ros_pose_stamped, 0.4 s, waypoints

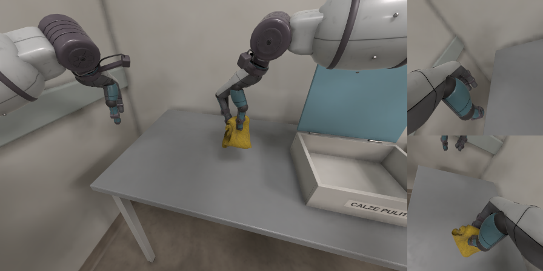R 688 -189 987, -20 -12 -97, 85 48 -23, 10, tips 22 32 154, 30 61 155, 9 63 155. L 814 195 994, 1 1 -100, -98 -18 -1, 60, tips 21 -17 154, 30 -98 155, 6 -98 154. Base. Head -10 35. Camera 264 -16 1249, 81 -14 -57, -18 -98 0
right_pose: {position: {x: 0.6884, y: -0.1892, z: 0.9867}, orientation: {x: -0.500, y: -0.859, z: 0.101, w: 0.055}}
right_gripper: {position: 0.0099}
right_thumb: {thumb_x: 0.0219, thumb_y: 0.0320, thumb_z: 0.1541}
right_index: {index_x: 0.0302, index_y: 0.0615, index_z: 0.1546}
right_middle: {middle_x: 0.0092, middle_y: 0.0630, middle_z: 0.1550}
left_pose: {position: {x: 0.8143, y: 0.1954, z: 0.9937}, orientation: {x: -0.769, y: 0.639, z: 0.000, w: 0.005}}
left_gripper: {position: 0.0604}
left_thumb: {thumb_x: 0.0214, thumb_y: -0.0174, thumb_z: 0.1535}
left_index: {index_x: 0.0296, index_y: -0.0980, index_z: 0.1547}
left_middle: {middle_x: 0.0057, middle_y: -0.0984, middle_z: 0.1544}
base: {forward: 0.0000, left: 0.0000, turn_left: 0.000}
head: {pan: -0.177, tilt: 0.609}

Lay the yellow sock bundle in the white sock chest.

right_pose: {position: {x: 0.6347, y: -0.3225, z: 1.0291}, orientation: {x: -0.431, y: -0.874, z: 0.202, w: 0.092}}
right_gripper: {position: 0.0000}
right_thumb: {thumb_x: 0.0253, thumb_y: 0.0750, thumb_z: 0.1387}
right_index: {index_x: 0.0279, index_y: 0.0368, index_z: 0.1425}
right_middle: {middle_x: 0.0068, middle_y: 0.0497, middle_z: 0.1478}
left_gripper: {position: 0.0603}
left_thumb: {thumb_x: 0.0214, thumb_y: -0.0175, thumb_z: 0.1535}
left_index: {index_x: 0.0297, index_y: -0.0980, index_z: 0.1547}
left_middle: {middle_x: 0.0058, middle_y: -0.0987, middle_z: 0.1543}
base: {forward: 0.0002, left: 0.0001, turn_left: 0.000}
head: {pan: -0.178, tilt: 0.609}
